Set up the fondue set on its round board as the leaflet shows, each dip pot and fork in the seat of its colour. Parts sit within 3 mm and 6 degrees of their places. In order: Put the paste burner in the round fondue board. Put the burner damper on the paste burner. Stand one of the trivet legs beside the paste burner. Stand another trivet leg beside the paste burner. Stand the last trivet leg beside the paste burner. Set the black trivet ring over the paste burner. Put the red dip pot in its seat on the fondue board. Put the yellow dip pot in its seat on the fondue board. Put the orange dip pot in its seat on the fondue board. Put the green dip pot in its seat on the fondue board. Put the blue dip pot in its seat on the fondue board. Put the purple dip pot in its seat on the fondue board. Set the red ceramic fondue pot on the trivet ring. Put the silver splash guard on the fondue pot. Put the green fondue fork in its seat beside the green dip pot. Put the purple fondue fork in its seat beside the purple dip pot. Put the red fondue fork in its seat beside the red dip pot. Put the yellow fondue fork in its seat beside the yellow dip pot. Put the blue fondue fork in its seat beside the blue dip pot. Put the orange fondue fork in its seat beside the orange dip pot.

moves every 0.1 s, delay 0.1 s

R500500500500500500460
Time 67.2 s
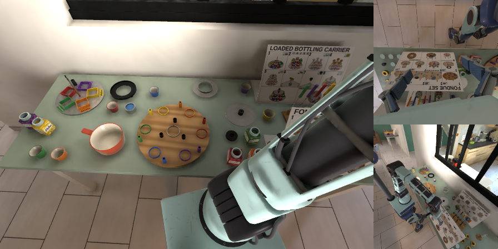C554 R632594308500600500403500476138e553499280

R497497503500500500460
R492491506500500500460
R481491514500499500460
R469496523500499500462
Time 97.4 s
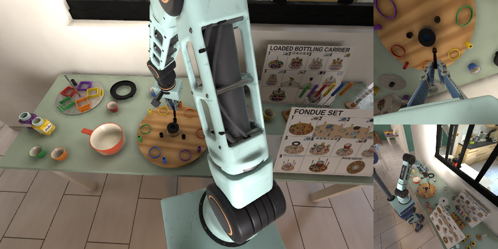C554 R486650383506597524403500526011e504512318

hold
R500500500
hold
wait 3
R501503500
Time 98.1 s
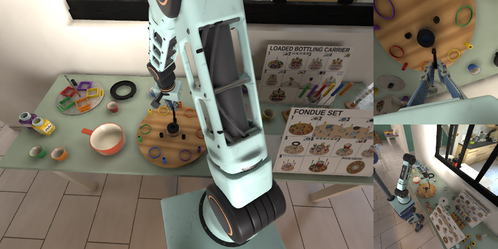C554 R485651383506597524403499526011e503513318

R501506500
R501508500
R500507500
R500506500
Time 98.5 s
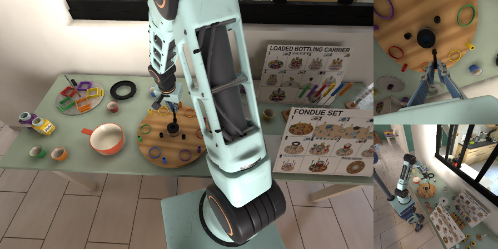C554 R486654383506597524403499526011e502514320

R500505500
R500503500
R500501500
hold
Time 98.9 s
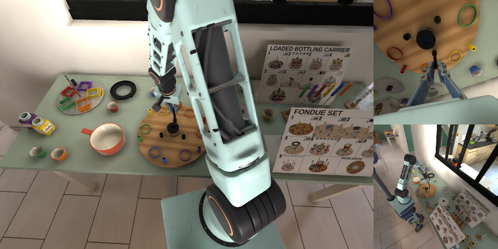C554 R486656383506597524403499526011e501515321

hold
R500504500501499500500
R500509500
R500510500
R500507500
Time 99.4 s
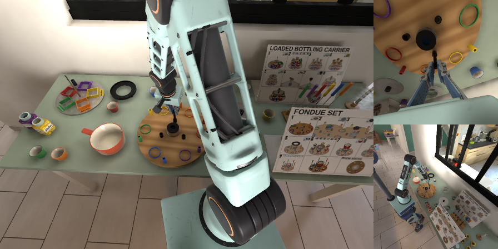C554 R486658383505597525403499525011e500516322

R500504500
R500501500500500500517
hold
hold
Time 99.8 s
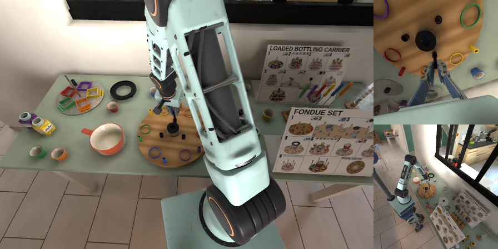C554 R486659383505597524403499525013e499517322

hold
hold
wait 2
R500495500
R500488500
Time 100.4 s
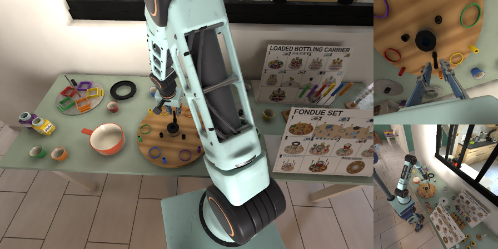C554 R486659383505597524403499525028e499517322

R500480500
R501476499
R510473497500501500500
R522474494500502500500
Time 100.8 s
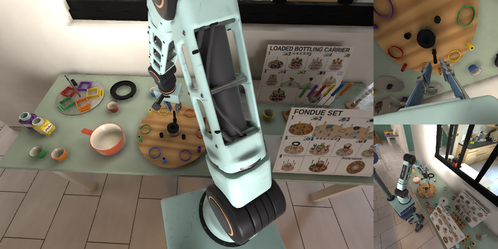C554 R486652383505597525403499525028e503513318

R536480490500503500500
R547488487499504500500
R552494486499506500500
R553496487500507499500
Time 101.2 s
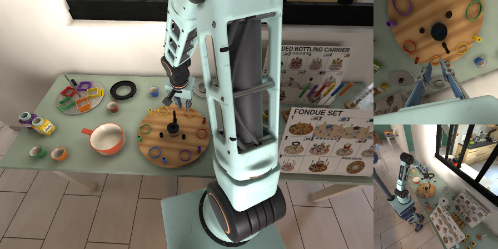C554 R500643379506597525404499529028e513506311

R554497490500507499500
R555498493499507500500
R554498496499507500500
R555498498500507499500
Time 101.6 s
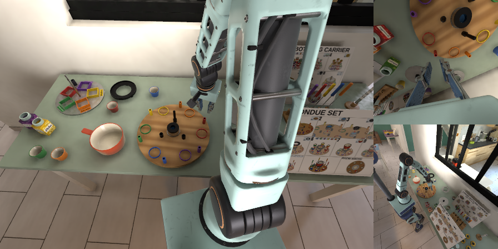C554 R524641375509597524408499538028e522502307

R555498499500507499500
R556498501500507499500
R554498502500507499500
R555498503500507499500
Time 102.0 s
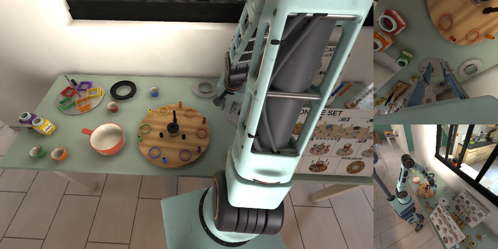C554 R547641374511597522412499547028e532502307

R554498503500506500500
R556498504500507500500e527506504
R555498504500507499500e526507504
R554498505500507499500
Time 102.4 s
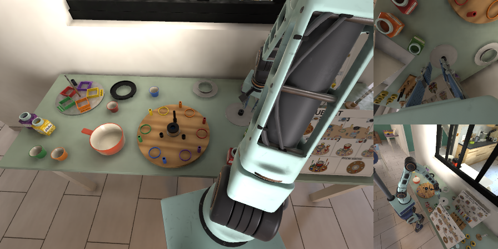C554 R575640376513597521418499557028e546505309

R555497506500507499500
R556497506500507499500
R555498506500507499500
R554498505500507500500
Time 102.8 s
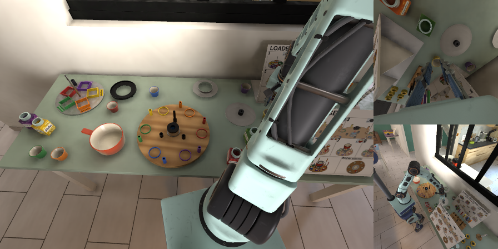C554 R596639378516597519423500564028e553508311

R555498505500506500500
R556498506500506499500
R555499506501507499500
R554500506501507499500
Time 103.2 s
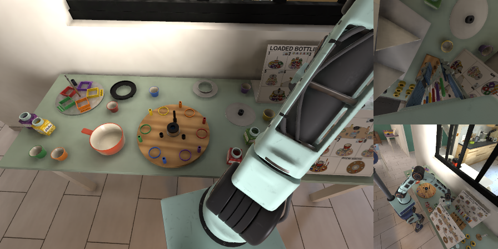C554 R619638381517597517430500571028e565515315

R555502506500507499500
R554505506500507499500
R553511506500506499500
R548516505501505499500
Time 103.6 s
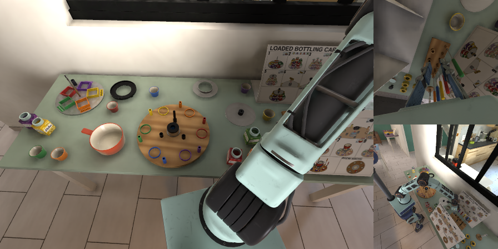C555 R643639383519597515438500579028e576526319

R537521504501504499500
R525524503
R513521502
R505515501
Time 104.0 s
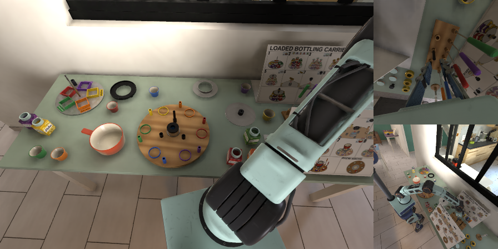C554 R659647385520597514443500582028e586540323

R501507501
hold
hold
hold
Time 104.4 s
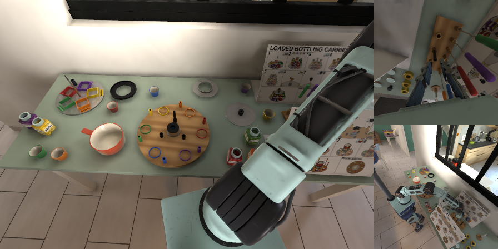C554 R661651385520597514442500582028e588543324

hold
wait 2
R499506500
R499512500
R499517500
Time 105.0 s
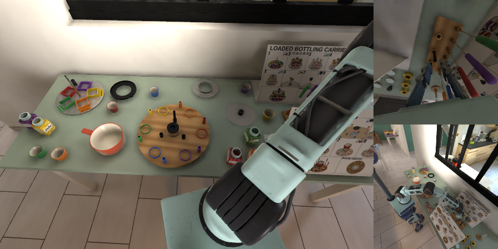C554 R661653385520597514442500582028e588543324

R500518500
R500516499
R500511500
hold
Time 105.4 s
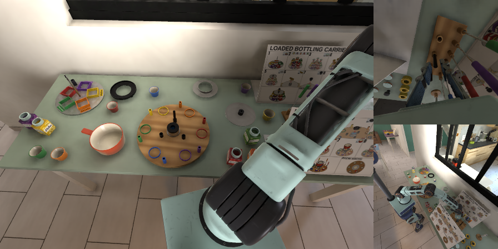C555 R661660385520597514442500582028e589547326

R500501500
R500500500500500500472
hold
hold
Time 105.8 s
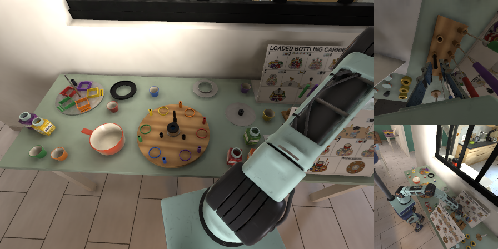C554 R661660385520597514442500582020e589548326

hold
hold
hold
R500498500
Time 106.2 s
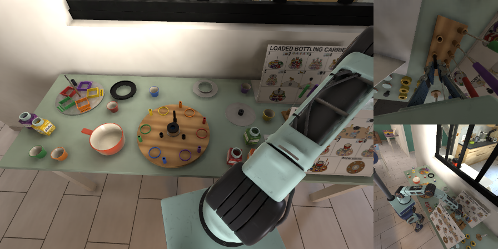C554 R661661385520597514442500582011e589548326

R500487500
R499474500
R495460499
R488454498
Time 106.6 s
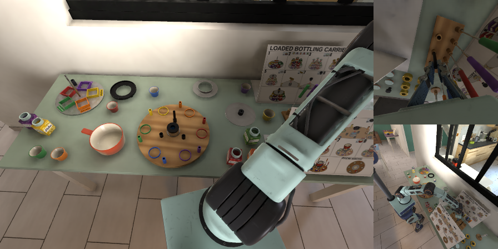C554 R660653385521597515442500582011e588544325

R477453497500499500500
R465461495499497501500e477462485
R456471494499497501500
R450480494500497501500
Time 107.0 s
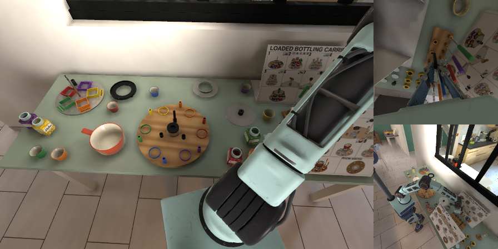C554 R649635384520597515440500580011e579529320

R447489494500497500500
R446494493499497501500
R446498493499497501500
R446501493499497501500
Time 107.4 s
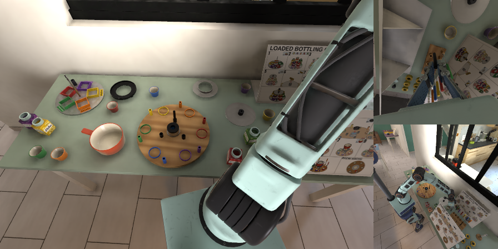C554 R626630381520597516437500577011e566515314

R445502493500497501500
R445501493500497501500
R445501493500497501500
R446502494499497501500
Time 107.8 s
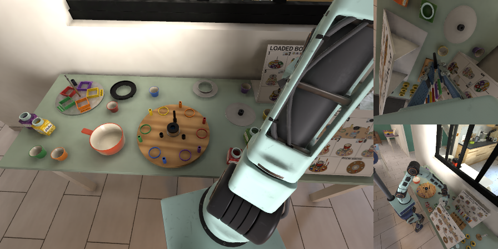C554 R602631378519597517433500574011e553508310

R447502494499497501500
R447502493499497501500
R446502493500497500500
R445502493500497500500
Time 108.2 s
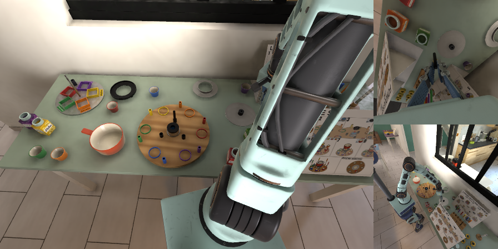C554 R579632375518597518430500571011e542503306

R445502493500497501500
R447502494500497501500
R447502494499497501500
R446502493499497501500
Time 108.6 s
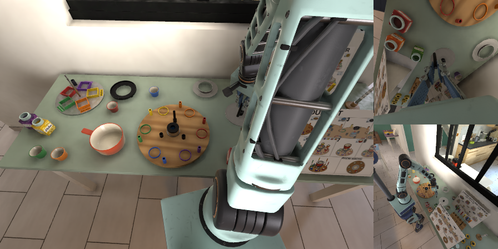C554 R555633372517597519427500568011e532500301

R446502493500496501500
R446502493500496500500
R446502493500497500500e488500497
R445502494500497501500
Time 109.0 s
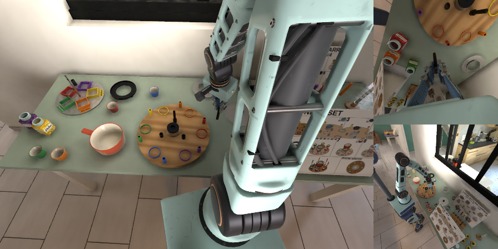C554 R532634369517597519423500564011e525499298

R446502494500497501500
R445502494500497501500
R445503494500497501500
R446504493499497501500
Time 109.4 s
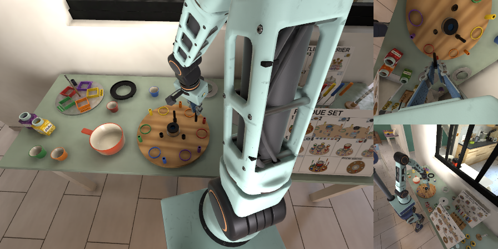C554 R508634366515597520421500561011e519499298

R446507493500496500500
R446510494500496500500
R449515494500497501500
R455519494500498501500
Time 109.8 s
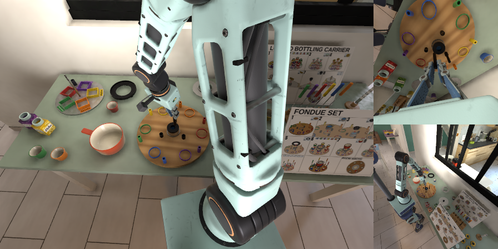C554 R485638363515597521418500557011e509502302

R464523496
R476524497
R488521499500499501500
R496515500
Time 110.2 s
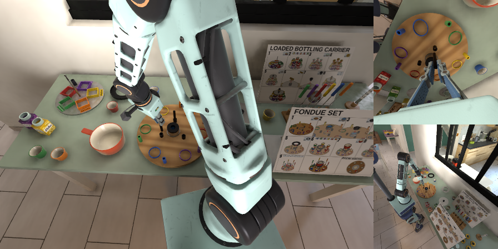C555 R471648361514597521417500556011e498508308

R499507500
hold
hold
hold
hold
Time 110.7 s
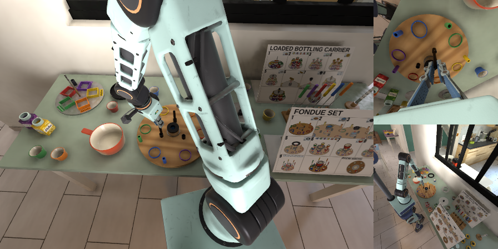C554 R470651361513597521417500555011e495511310

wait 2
R499503500
R499506500
R499507500
R499507500
R500506500
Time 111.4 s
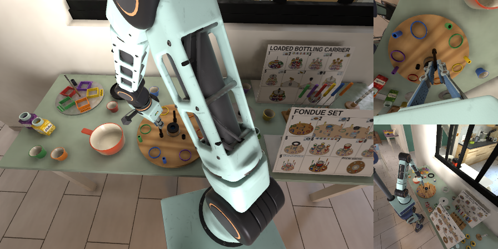C554 R470653361513597521417500555011e494512311

R500505500
R500503500
R500501500
hold
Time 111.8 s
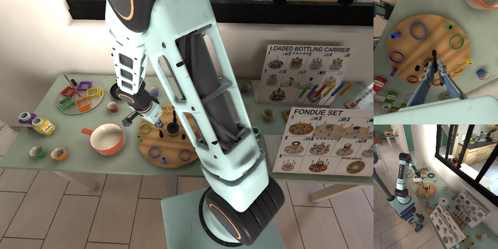C554 R470655361513597521417500555011e492513312

hold
R500505500
R500509499
R500510499
R501507500
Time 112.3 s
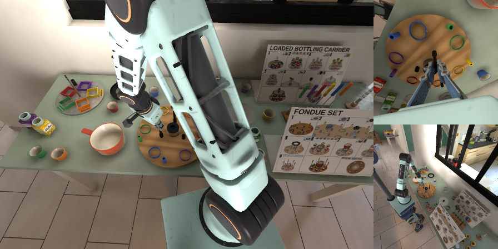C555 R470657361513597521417499555011e491514312

R501504500
R500501500500500500517
hold
hold
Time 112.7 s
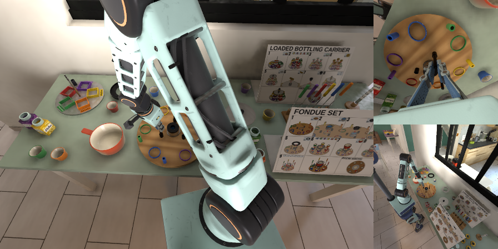C554 R470659361513597521417499555012e490515313

R500500500
R500499500
R500495500
R500489500e510494499
